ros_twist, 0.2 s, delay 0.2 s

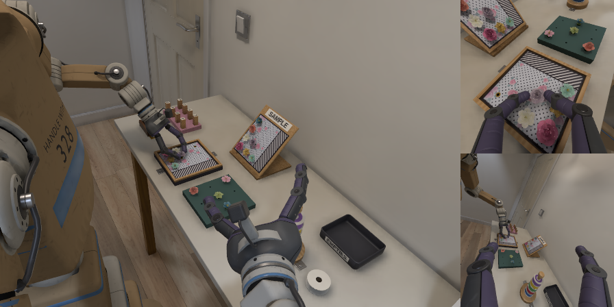R 350 -233 372, 35 93 -7, 86 -29 43, 126, tips 0 -74 146, 0 74 147. L 379 324 38, 48 -50 -72, -72 -69 -1, 22, tips 0 19 146, 0 -20 147. Base. Camera 157 -562 718, 33 73 -60, 92 -38 5

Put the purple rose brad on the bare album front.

right_twist: {linear: {x: 0.000, y: 0.000, z: 0.000}, angular: {x: 0.00, y: 0.00, z: 0.00}}
right_gripper: {position: 0.126}
right_thumb: {thumb_x: 0.000, thumb_y: 0.000, thumb_z: 0.000}
right_index: {index_x: 0.000, index_y: 0.000, index_z: 0.000}
left_twist: {linear: {x: 0.000, y: 0.000, z: 0.000}, angular: {x: 0.00, y: 0.00, z: 0.00}}
left_gripper: {position: 0.028}
left_thumb: {thumb_x: 0.000, thumb_y: 0.000, thumb_z: 0.000}
left_index: {index_x: 0.000, index_y: 0.000, index_z: 0.000}
cmd_vel: {linear: {x: 0.000, y: 0.000}, angular: {z: 0.00}}
